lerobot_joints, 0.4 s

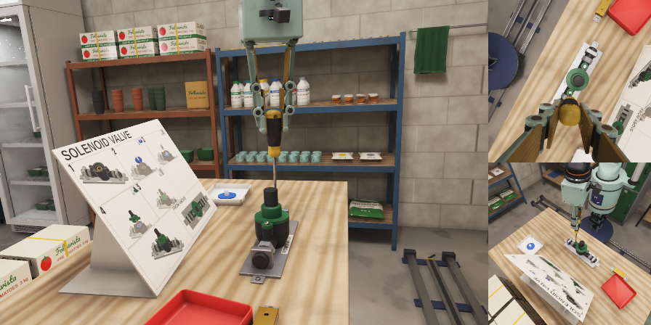R joints -17 24 112 0 44 -94, 669 197 267, 0 0 -100, 93 36 0, 31. Torso joints 162. Camera 520 949 362, 27 -93 -23, -96 -27 -6
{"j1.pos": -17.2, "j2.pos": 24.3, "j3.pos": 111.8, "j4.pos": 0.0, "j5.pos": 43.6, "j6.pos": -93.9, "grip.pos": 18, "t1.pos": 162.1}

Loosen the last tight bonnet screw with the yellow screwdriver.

{"j1.pos": -17.4, "j2.pos": 23.4, "j3.pos": 110.7, "j4.pos": -0.5, "j5.pos": 46.1, "j6.pos": -60.2, "grip.pos": 13, "t1.pos": 162.2}
